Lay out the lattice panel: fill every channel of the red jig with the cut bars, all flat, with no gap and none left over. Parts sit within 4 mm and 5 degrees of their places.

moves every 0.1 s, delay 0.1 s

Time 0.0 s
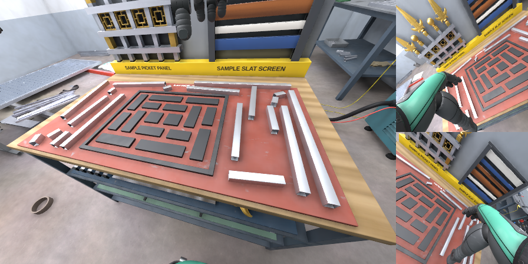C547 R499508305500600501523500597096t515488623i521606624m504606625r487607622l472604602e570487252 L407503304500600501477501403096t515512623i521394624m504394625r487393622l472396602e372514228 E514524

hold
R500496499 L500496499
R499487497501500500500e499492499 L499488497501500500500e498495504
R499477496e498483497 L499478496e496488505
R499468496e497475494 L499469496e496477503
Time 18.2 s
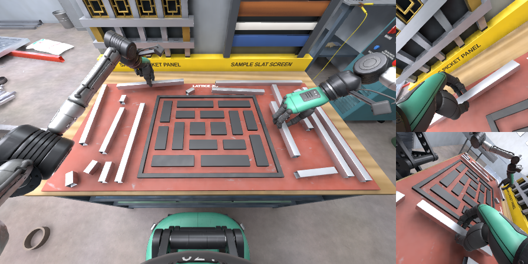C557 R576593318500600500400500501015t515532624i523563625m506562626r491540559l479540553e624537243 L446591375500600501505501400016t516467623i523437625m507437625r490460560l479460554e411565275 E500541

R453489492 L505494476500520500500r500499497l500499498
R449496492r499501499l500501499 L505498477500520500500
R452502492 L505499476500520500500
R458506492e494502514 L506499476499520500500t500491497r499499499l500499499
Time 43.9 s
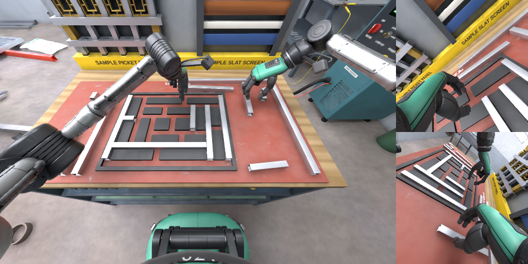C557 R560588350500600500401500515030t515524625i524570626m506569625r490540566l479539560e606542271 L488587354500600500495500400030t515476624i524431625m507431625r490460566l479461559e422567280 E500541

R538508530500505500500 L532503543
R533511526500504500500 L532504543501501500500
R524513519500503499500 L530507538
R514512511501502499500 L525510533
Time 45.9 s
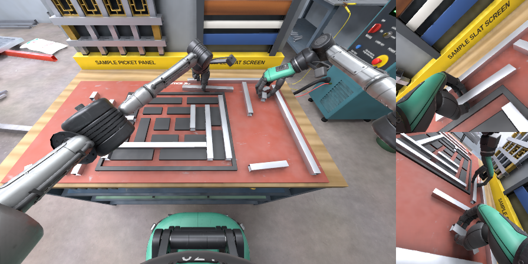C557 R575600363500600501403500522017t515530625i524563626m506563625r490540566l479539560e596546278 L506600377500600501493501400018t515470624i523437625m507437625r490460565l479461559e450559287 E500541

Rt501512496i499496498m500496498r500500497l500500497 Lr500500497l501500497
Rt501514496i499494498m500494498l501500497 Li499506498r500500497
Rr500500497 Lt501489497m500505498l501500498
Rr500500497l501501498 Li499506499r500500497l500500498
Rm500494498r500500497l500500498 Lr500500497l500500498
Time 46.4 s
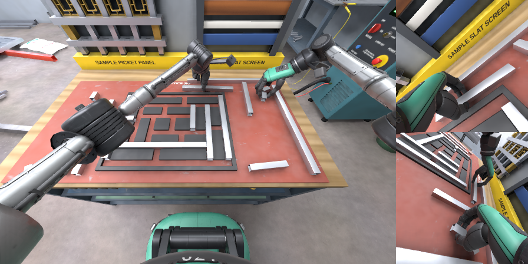C557 R575601363500600500403500522015t515532624i524563625m506562625r490540563l479540557e596546278 L506600377500600501493501400016t515469624i523438625m506438625r491460561l480461556e449559287 E500541

R499498499r500500497l500500498 L500498500
R499492499r500500497l500500498 L500491500t500489497r499499497l500499498
R499483499 L499483499
R496473496500504500500r500501497l500501498e513488493 L493474496500504500500
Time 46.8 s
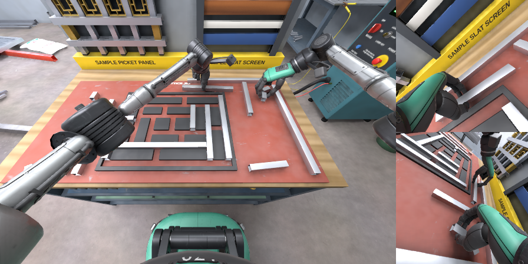C557 R575599362500600500403500522015t515532624i524563625m507562625r490540559l479540554e597545278 L506598377500600501493501400016t515469624i523438625m506438625r490460558l479460553e449558287 E500541

R490469492500508500500 L486471491500509500500r500499499l500499498
R481476485500513500500 L477476487500514500500
R474486481500517500500t502512496r499501499l500501499 L472487483500518500500
R471495478500519500500 L469496482499520500500r500499499l500499499
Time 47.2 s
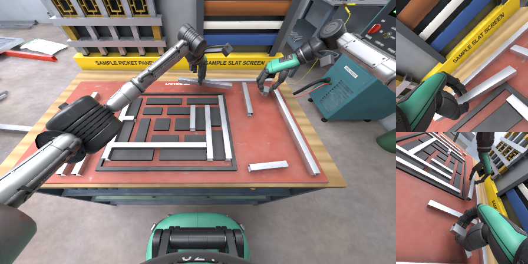C556 R568589358501600500407500538015t515532624i524563625m507562625r490541557l478541552e607542270 L498589373500600501476501403016t515469624i523438625m506438625r490459557l478459551e437559287 E500541

R471498478500520500500 L469499482499521499500
R470499477500520501500r500502499l500500499 L470500482500521499500
R470499477500520501500 L469500482500520500500
R470499477500519501500 L469500482499520500500
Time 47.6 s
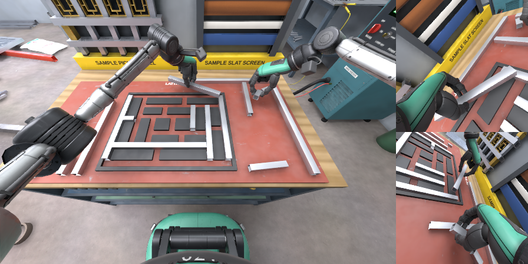C557 R558589350501600501419500559015t515532624i524563625m507562625r490542556l478542551e614541261 L488589366500600501453501412016t515469624i523438625m506438625r490458556l478458551e422563281 E500541

R470499478500519501500e507493491 L469500482499520500500
R470500478499520501500 L469500482499520500500
R470499478499520500500 L469500482500520500500
R471500478500520500500 L470500482500521499500
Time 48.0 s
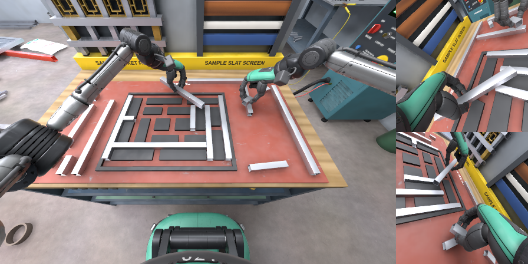C556 R546589342500600501438500578015t515532624i524563625m507562625r490543556l478542551e616539259 L475589359500600501431501428016t515469624i523438625m506438625r490458556l478458551e410564276 E500541

R471500478500520500500 L470500482499521499500
R471500478499520500500 L469500482499520500500
R471499478499520500500 L469500482499520500500
R471499478500520500500 L469501481499520500500
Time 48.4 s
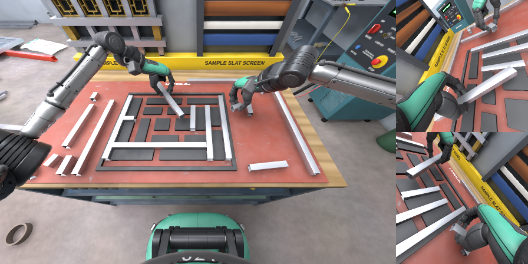C556 R534589333500600500461500592015t515532624i524563625m507562625r490543556l478542551e614541263 L463589352500600501413501450016t515469624i523438625m506438625r490458556l478458551e403564270 E500541

R471501478500520500500e482504522 L470500482499520500500
R471505479500520500500e477505525 L469500482500520500500e486494491
R472509480500519500500 L469501482500520500500
R479512485500514501500 L469503482500520500500
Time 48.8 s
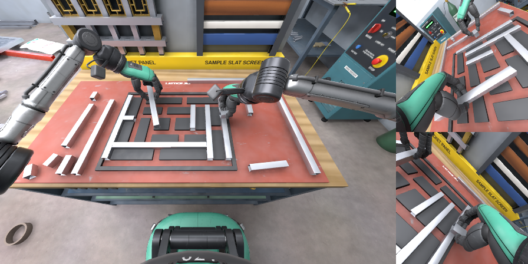C557 R521590323500600501491499600015t515532624i524563625m507562625r490543556l478542551e605543271 L449589344501600502402501479016t515469624i523438625m506438625r490458556l478458551e397562266 E500541

R488514490500509500500 L471507482499519500500
R496509496 L478509487499515501500
L486511492499510501500
R500500500t501512497m499493497 L494508496
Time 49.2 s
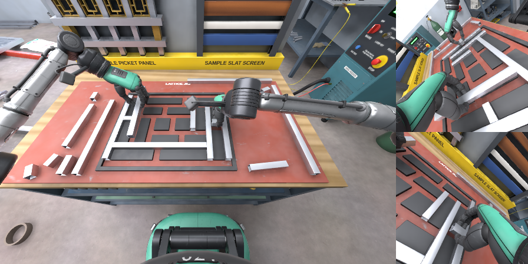C556 R518594321500600501499499600015t516532624i524563625m507562625r490543556l478542551e602546274 L441592339501600501400501499016t515469624i523438625m506438625r490458556l478458551e395562264 E500541

hold
hold
hold
R500502500500499500500 L501502500498499500500
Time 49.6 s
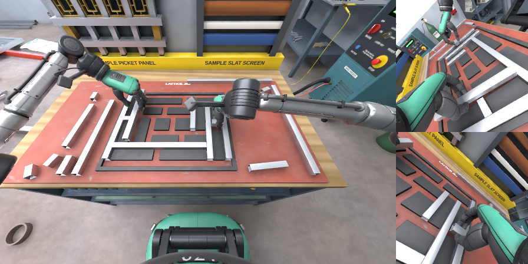C556 R518594321500600501499499600015t515532624i524563625m506562625r490543556l478542551e602546274 L440593338500600501400500501016t515469624i523438625m506438625r490458556l478458551e394562264 E500541

R500504500500498500500 L501504501496498500500
R500507499 L501507501496498500500
R500508499 L500508500
R500508500 L500509498
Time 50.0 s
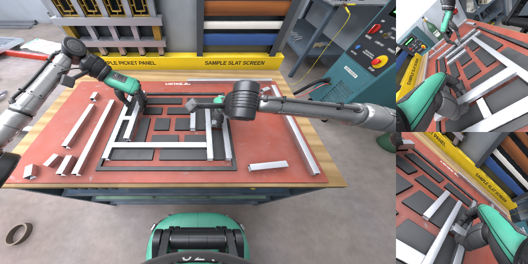C557 R518596321500600501497499600015t515532624i524563625m506562625r490543556l478542551e602547274 L440596338500600496400500499016t515469624i523438625m506438625r490458556l478458551e396563264 E500541

R500508500 L499508498
R500509500 L499508499
R500509499 L499508499
R500506499 L500506499
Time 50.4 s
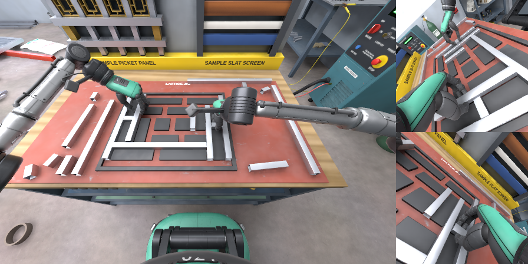C556 R518600321500600501497499600015t515532624i524563625m506562625r490543556l478542551e602548274 L440599338500600496400500499016t515469624i523438625m506438625r490458556l478458551e396564264 E500541

hold
L500500500
hold
hold
R500500500t500506499i500497500m500497499 Lt500495499i500503499m500503499
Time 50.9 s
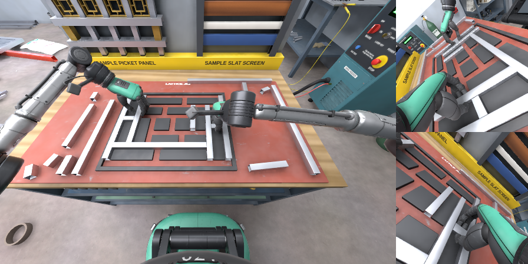C556 R518601321500600501497499600015t515532624i524563625m506562625r490543556l478542551e602549274 L440600338500600497400500499016t515469624i523438625m506438625r490458556l478458551e396564264 E500541

R500499500t500499500i500499500m500499500 L500499500t501500500i500501500m500501500
Ri500501500m500501500 L500498500t500501500i500499500m500499500
R500497500t500499500i500502500m500502500 L500497500t500501500i500498500m500498500
R500491500t500499500i500503500m500503500 L500491500t500501500i500497500m500497500
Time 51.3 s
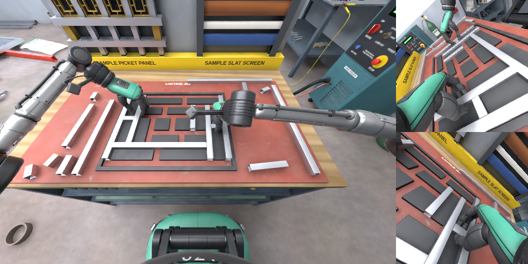C557 R518601321500600501497499600018t515530624i524564626m506563625r490543556l478542551e602549273 L440600338500600496400500499019t515471624i523437626m506437625r490458556l478458551e396564263 E500541

R501483501500499500500t500497500i500503500m500503500 L499484499t500502500i500497500m500497500
R506475506500493500500t500495500i500504500m500504500r500498504l500499503e510484496 L491477494t500504500i500495500m500495500r500500503l500502503
R512471512500487500500m500504500r500499504 L481475487501500500500r500501503l500501503
R517478518500482500500t500497500r500498507l501498506 L467479479i500497500r500502507l501502506
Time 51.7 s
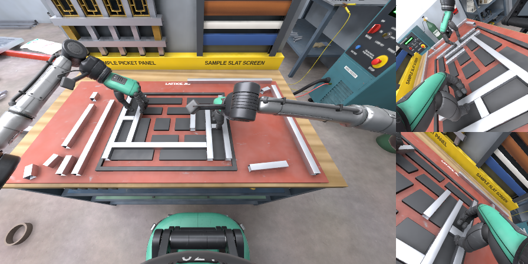C557 R520593322501600501491499600026t515527625i524568626m506567625r490542558l478541552e605543272 L437593336500600497400500499026t515474624i523433625m506433625r490458557l478459552e393561262 E500541

R518489519500480501500l501499504 L457487471501500500500r500501505l501501503e470486467
R518497520500479501500r500500503l500500503 L451495468501500500500
R518498520500479500500r500500502l500500502 L451500468502500500500t500501500r500500502l500500502
R519499520500479500500r500500502 L456506471r500500502l500500503
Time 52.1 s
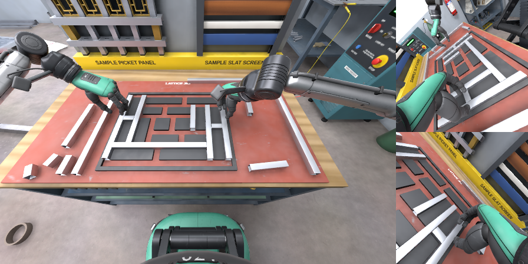C557 R526589330500600500464500593029t515525624i524569626m506569625r490541563l478540557e611541266 L421588325500600499400500499029t515475624i524431625m506431625r490460563l479460556e381555247 E500541

R519500520500479500500 L463510475501500500500r500500502l500500502
R519500521501479500500r500500502l501500501 L475512482r500500502l500500502
R518500521501479500500 L485512490
R519500520500479500500 L493508496
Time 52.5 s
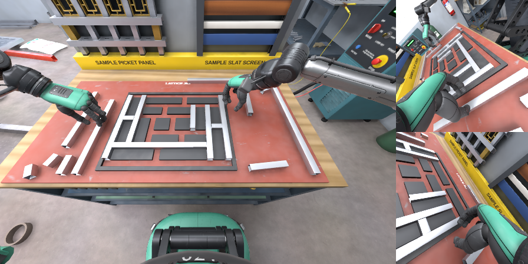C557 R534589338500600500439500579029t515525624i524569626m506569625r490541566l479539559e613540264 L408592316500600501400500499029t515476624i524431625m506431625r490460565l478461559e376550237 E500541

R519500520500479500500l500500501 L498503499
R519500520500478500500
R518500520501478500500e491501511
R518500520500479500500
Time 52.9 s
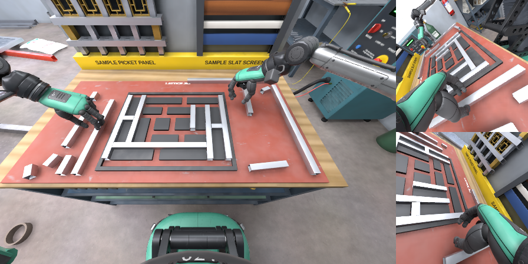C557 R542589346500600500419500558029t515525624i524569626m506569625r490541566l479539560e610541267 L407594316500600501400500499029t515476624i524431625m506431625r490460566l478461559e376550237 E500541

R518500520500479500500
R518500520500479500500
R519501520501479500500
R519504520501479500500
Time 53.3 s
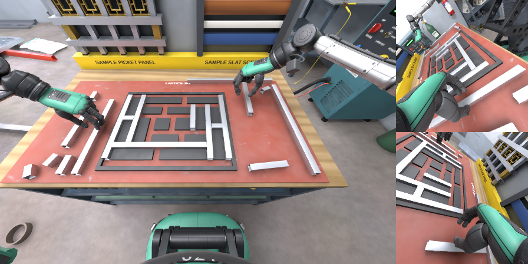C557 R549589354500600500405500533029t515525624i524569626m506569625r490541566l479539560e603542274 L407594316500600501400500499029t515476624i524431625m506431625r490460566l478461559e376550237 E500541

R518509519500480499500
R513513514500485499500
R508514509500491500500
R504510503501496500500
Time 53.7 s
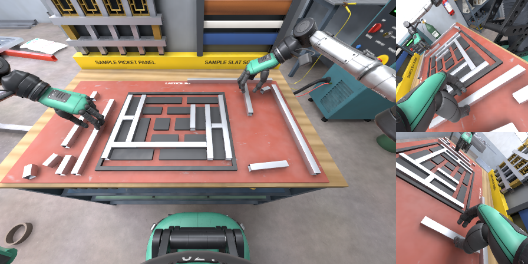C557 R555593361500600500400500508029t515525624i524569626m506569625r490541566l479539560e593544281 L407594316500600501400500499029t515476624i524431625m506431625r490460566l478461559e376550237 E500541

hold
hold
hold
hold
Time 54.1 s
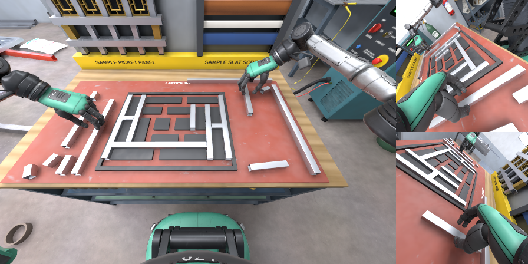C557 R556594361500600501400500507029t515525624i524569626m506569625r490541566l479539560e592544281 L407594316500600501400500499029t515476624i524431625m506431625r490460566l478461559e376550237 E500541

R500504500 L500505500
R501509500 L500510499500501500500
R500513500 L500514499
R500512501t500503500i500496500m500497500 L500513499t500498500i500503500m500502500
R500510500t500509500i500494500m500492500 L500510500t500492500i500509500m500508500
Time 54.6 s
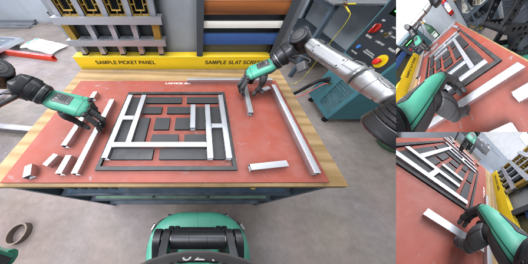C557 R556598361500600501400500507029t515525624i524569626m506569625r490541566l479539560e591546281 L407598316500600501400500500029t515476624i524431625m506431625r490460566l478461559e376551237 E500541

R500507500t500505500i500494500m500490500 L500506500t501496500i500504500m500502500
Rt500505500i500494500m500495500 L500503500t501495499i500503499m500502499r500500499l501500499
Rt500501499i500498499m500499499 Lt501492498i499503499m500503499r500500497l501500497
Rt501507498i499497499m500499499r500500499l500500499 Lt501488497i499506498m500506498
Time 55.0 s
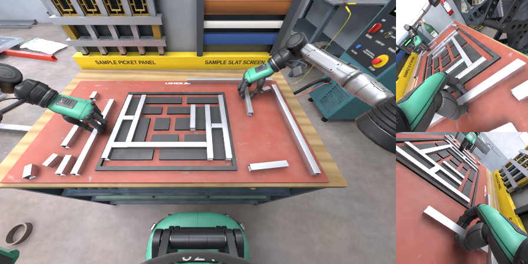C557 R556600362500600501400500507017t515530625i524562626m506562626r490541566l479539560e591547282 L407600316500600501400500500019t515470624i524437625m506435624r490460565l479461559e376552237 E500541

Rt501512497i499496498m500496498r500500497l500500497 Lr500500497
Rt501514496i499494498m500494498l501500497 Li500506498r500500497l500500498
Rr500500497 Ll500500498
Ri499493498r500500497l501501498 Lt501490497r500500497l500499498
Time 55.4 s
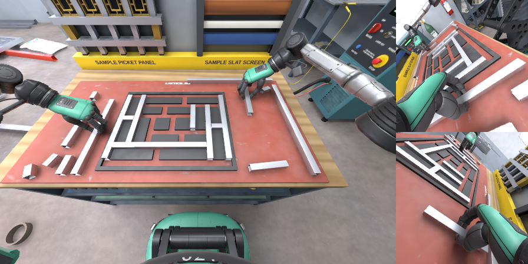C557 R556601362500600501400500507015t515532624i524562625m506563625r490541564l479539557e591547282 L407600316500600501400500500016t515468624i524438625m507437624r490460562l479460556e376552237 E500541

Rm500493497l501500498 L500495500r500500497l501499498
Rr500500497l500500498 L500487500
Rr500500497l500500498 L505477502500497500500m499505499r500499498l500499498
L513471505500492500500
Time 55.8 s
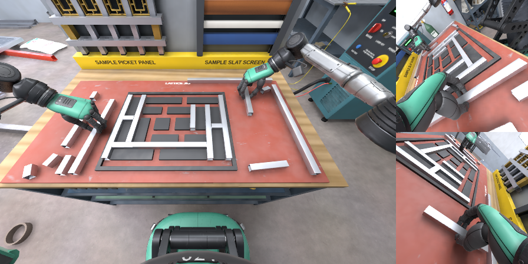C557 R556601362500600501400500507015t515532624i524562625m507562625r490541560l479540555e591547281 L407597316500600501400500500016t515468624i524438625m507437624r491460559l479459553e376551237 E500541

Rr500501497l500501498 L522473509500487500500
L529482513500483500500r499499498l500499498e500496502
L533491515500480500500
Rr499501498l500501499 L535497516501479500500
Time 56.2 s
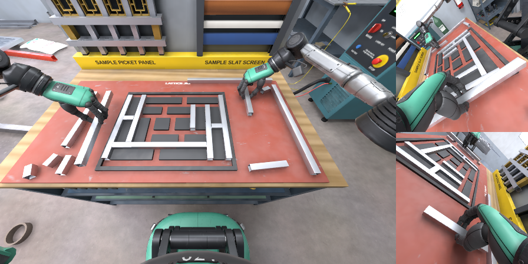C557 R556601362500600501400500507015t515532624i524562625m507562625r490541557l479541552e591547282 L417588321500600500403500477016t515468624i524438625m506437625r490458556l478458551e376550238 E500541

R500500499 L536499516501479500500m500505498r500498499
L536499516501479499500
L535499516500479499500
L535499516500479500500
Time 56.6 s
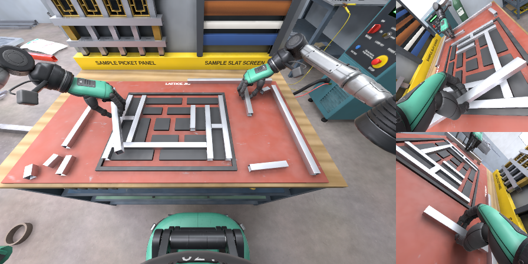C557 R556601362500600501400500507015t515532624i524562625m507562625r490542556l478542551e591547282 L430588327500600501412500453016t515468624i524438625m506437625r490457555l478458550e378553241 E500541

L535499516501479500500
L535499516501479500500
L535499516501479500500
L535499516500479500500
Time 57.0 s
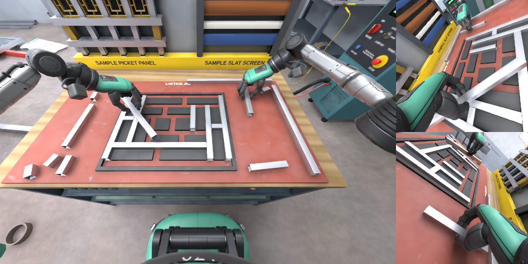C557 R556601362500600501400500507015t515532624i524562625m507562625r490542556l478542551e591547282 L444588333500600501429500430016t515468624i524438625m506437625r490457555l478458550e383558249 E500541

L535499515500479500500
L535499516501479499500
L535499516501479500500
L535499515500479500500
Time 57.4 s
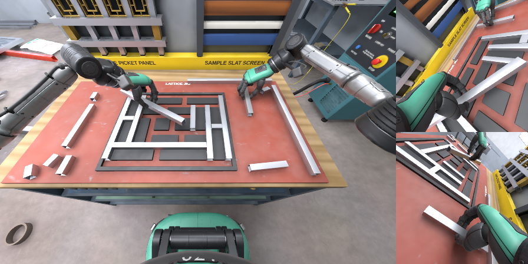C557 R556601362500600501400500507015t515532624i524562625m507562625r490542556l478542551e591547282 L458588340501600501451501413016t515468624i524438625m506437625r490457555l478458550e392564259 E500541

L535499515500479500500
L535499515501479500500
L535502515501479500500
L535506516500479500500e539504525
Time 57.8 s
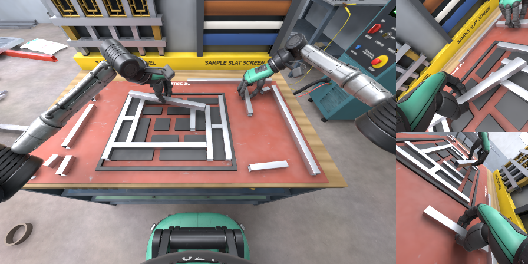C557 R556601362500600501400500507015t515532624i524562625m507562625r490542556l478542551e591547282 L472588346500600501479501402016t515468624i524438625m506437625r490457555l478458550e406568270 E500541

L529511513500483500500e533503519
L519512508500489500500
L508511503500495500500
L502505501
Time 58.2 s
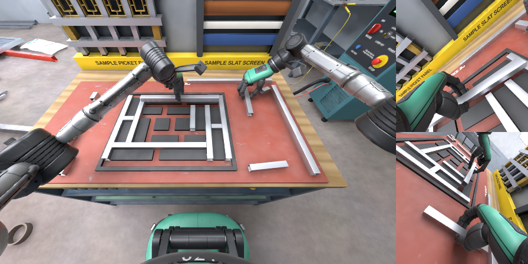C557 R556601362500600501400500507015t515532624i524562625m507562625r490542556l478542551e591547282 L482593351501600500499500400016t515468624i524438625m506437625r490457555l478458550e416569275 E500541

L500501500501500500500
hold
hold
L501502499500500502500
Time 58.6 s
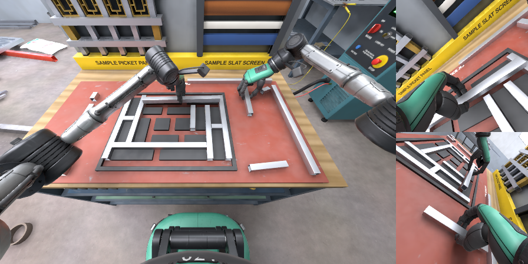C557 R556601362500600501400500507015t515532624i524562625m507562625r490542556l478542551e591547282 L482593351500600501500501400016t515468624i524438625m506437625r490457555l478458550e416570275 E500541

L501504499500499503500
L501507500500499503500
L500508500
L500508499
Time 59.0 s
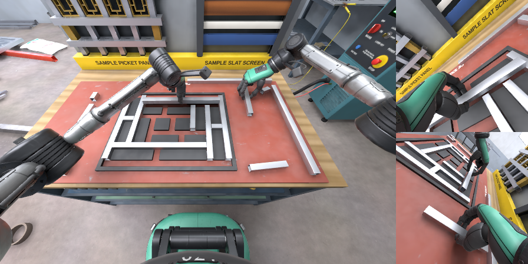C557 R556601362500600501400500507015t515532624i524562625m507562625r490542556l478542551e591547282 L482596351497600501500501400016t515468624i524438625m506437625r490457555l478458550e417570276 E500541

L499508498
L500509498m500506497
L500509499
L500506500
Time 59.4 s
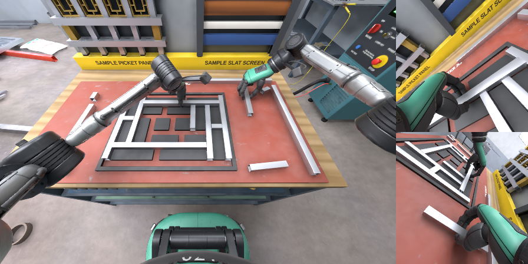C557 R556601362500600501400500507015t515532624i524562625m507562625r490542556l478542551e591547282 L482599350497600501501501400016t515468624i524438625m506438624r490457555l478458550e417572274 E500541

L500502500
hold
hold
R500492500 Lt500495499i499502500m500503499
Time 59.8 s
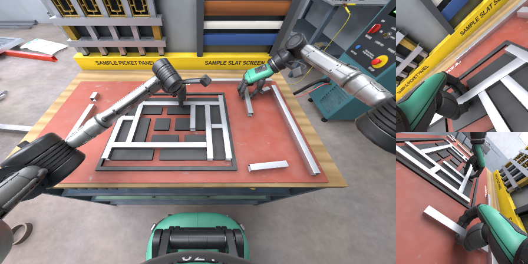C557 R556601362500600501400500507015t515532624i524562625m507562625r490542556l478542551e591547282 L482600351497600501500501400016t515469624i524438625m507438624r490457555l478458550e417572274 E500541

R499483499500501500500 L500499500t500501500i500501500m500501500
R492473497500504500500 Li500499500m500499500
R482471494500509500500e516488494 L500497499t500502500i500498500m500498500
R471477492500514500500 L500491499t500502500i500497500m500497500
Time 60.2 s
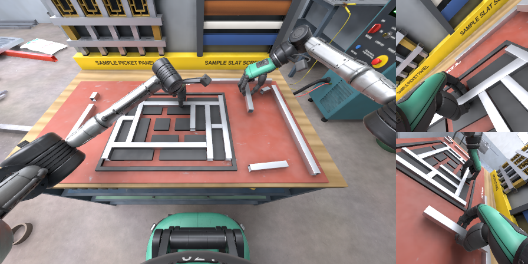C557 R552592361500600501401500513015t515532624i524562625m507562625r490542556l478542551e594544280 L482600350497600501500501400019t515471624i524436625m507436625r490457555l478458550e417572274 E500541

R464486489500518500500 L498483498500501500500t500502500i500497500m500497500
R460494487500520500500t502512496i499495498m499493497r500501500l500500499 L491476493500505500500t500503500i500497500m500497500r500501502l500501501
R459498487500520501500 L482473487500509500500t500503500i500497500m500497500r500502504l500501503
R459499487500520501500 L470479478500515500500r500502507l501502506
